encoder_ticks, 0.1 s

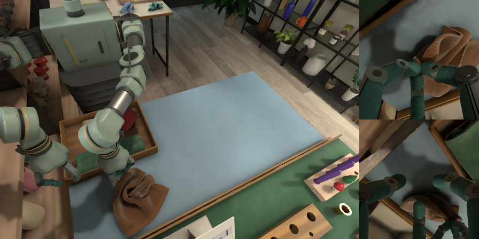R joints 103 32 -96 84 -121 102 90, 608 -187 160, 21 -1 -98, -34 94 -8, 40, tips 0 -28 147, 24 14 146, -24 14 146. L joints 97 -8 -100 34 -112 104 98, 645 -31 116, 7 0 -100, 2 100 0, 1, tips 0 11 144, 7 -2 142, -4 -5 142. Torso joints 286. Base. Camera 914 33 742, -51 30 -81, 43 90 6
3217,2411,957,3007,669,3212,3070,40,0,-28,147,24,14,146,-24,14,146,3154,1951,907,2432,771,3237,3160,1,0,11,144,7,-2,142,-4,-5,142,286,0,0,2048

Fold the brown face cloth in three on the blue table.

3216,2410,957,3006,669,3212,3070,40,0,-27,147,24,14,146,-24,14,147,3166,1949,906,2424,775,3250,3147,0,0,0,138,-5,3,134,7,4,134,286,0,0,2048
